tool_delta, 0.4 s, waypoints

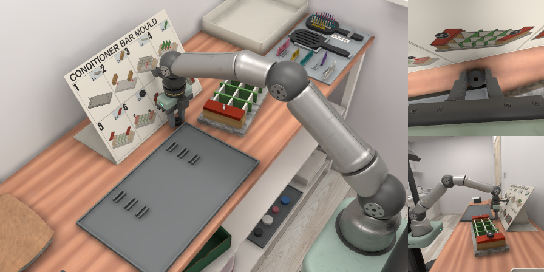R -90 1045 1065, 0 100 0, 69 0 73, 31. Camera 1062, 0 72 69, 100 0 0

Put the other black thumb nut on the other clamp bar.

R500500465500500488469
